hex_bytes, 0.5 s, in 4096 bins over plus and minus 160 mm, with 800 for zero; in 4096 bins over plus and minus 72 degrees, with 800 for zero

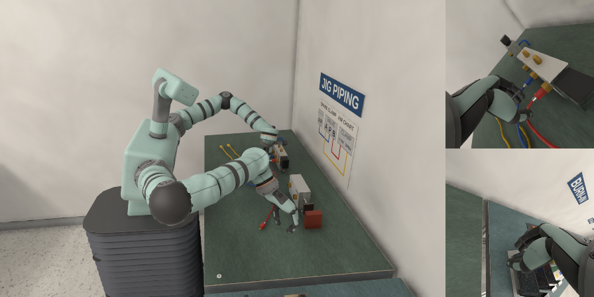R 150 567 630, 0 100 0, 75 0 -66, 25, tips 13 20 105, 17 58 105, 3 58 105. L 198 705 1297, -1 100 0, 3 0 -100, 25, tips 13 -21 104, 18 -58 105, 4 -58 106. Base. Camera 781, -2 44 90, 100 5 0

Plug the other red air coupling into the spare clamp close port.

7FF801801800800800B258008008008008008008008008006DCD1E727802801B24AEC7FB7ED8017FD814801800800800800800800
